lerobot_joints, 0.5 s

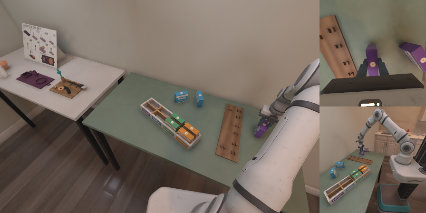R joints 33 49 88 1 43 -9, 574 -329 893, 1 0 -100, -41 -91 -1, 29. Torso joints 558. Base. Camera 3 161 1588, 67 10 -74, 15 -99 0
{"j1.pos": 32.8, "j2.pos": 49.1, "j3.pos": 87.7, "j4.pos": 0.6, "j5.pos": 42.7, "j6.pos": -9.2, "grip.pos": 26, "t1.pos": 557.9, "forward.pos": 0.0, "left.pos": 0.0, "turn_left.pos": 0.0}

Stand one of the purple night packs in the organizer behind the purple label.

{"j1.pos": 24.6, "j2.pos": 39.6, "j3.pos": 94.4, "j4.pos": 0.6, "j5.pos": 45.5, "j6.pos": -14.4, "grip.pos": 24, "t1.pos": 557.9, "forward.pos": 0.0, "left.pos": 0.0, "turn_left.pos": 0.0}
